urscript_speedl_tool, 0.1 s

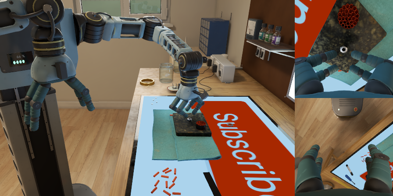R -200 230 461, 0 100 0, 73 0 68, 112, tips 19 -66 131, 19 66 131, -19 66 131, -19 -66 131. L 150 414 786, 0 100 0, -82 0 -57, 27, tips 19 22 109, 19 -21 109, -19 -21 109, -19 21 109. Camera 449, 0 39 92, 100 1 0

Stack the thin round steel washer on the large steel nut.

speedl(in_tool([0.000, 0.000, 0.000, 0.00, 0.00, 0.00]), a=5) # right
rq_move(0) # right
set_thumb([0.000, 0.000, 0.000]) # right
set_index([0.000, 0.000, 0.000]) # right
set_middle([0.000, 0.000, 0.000]) # right
set_ring([0.000, 0.000, 0.000]) # right
speedl(in_tool([0.080, -0.118, -0.029, 0.00, 0.00, 0.00]), a=5) # left
rq_move(194) # left
set_thumb([0.000, 0.000, 0.000]) # left
set_index([0.000, 0.000, 0.000]) # left
set_middle([0.000, 0.000, 0.000]) # left
set_ring([0.000, 0.000, 0.000]) # left
